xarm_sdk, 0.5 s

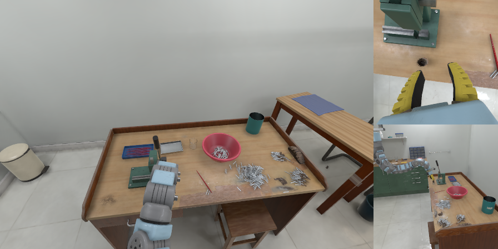R 755 34 896, 31 7 -95, 35 -93 4, 56. Base. Camera 305 -11 1630, 78 -10 -62, -13 -99 0
arm.set_servo_cartesian([755.3, 33.9, 896.1, 177.4, -18.5, 21.5])
arm.set_gripper_position(522)
base.move(0.0, 0.0, 0.0)

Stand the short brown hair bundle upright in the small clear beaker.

arm.set_servo_cartesian([757.0, 72.3, 880.9, 179.7, -19.9, 7.3])
arm.set_gripper_position(515)
